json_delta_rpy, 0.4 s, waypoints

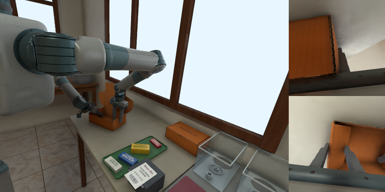R 563 -100 55, 2 10 -100, 6 99 10, 50. L 622 107 22, 77 -5 -64, 6 100 0, 9. Base. Camera -207 -639 556, 87 38 -31, 42 -91 7

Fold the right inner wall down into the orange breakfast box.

{"right": {"position": {"x": 11.5, "y": -4.1, "z": -17.0}, "rotation": {"roll": -6.8, "pitch": -15.0, "yaw": 0.0}}, "left": {"position": {"x": 4.5, "y": -0.1, "z": -15.1}, "rotation": {"roll": -0.2, "pitch": -3.2, "yaw": 0.3}, "grip": 0.06}}
